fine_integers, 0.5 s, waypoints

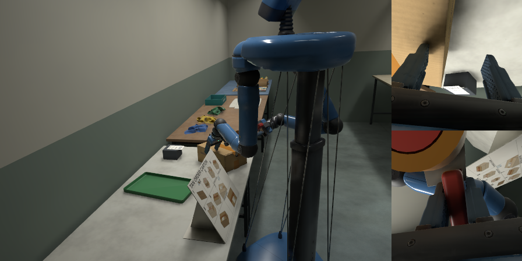R 250 8 273, 22 94 -24, -72 -1 -70, 26. L 490 124 140, 48 -3 -88, 0 100 -3, 74. Base. Camera -904 1242 850, 77 -56 -30, -60 -80 -7
25040,780,27294,-16076,8793,3800,2630,49017,12360,14005,-61,26451,-419,7421,0,0,0

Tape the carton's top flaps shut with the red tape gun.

25320,819,24894,-16142,7254,2224,1246,49188,12479,12640,-36,26543,48,7458,10,-17,-5
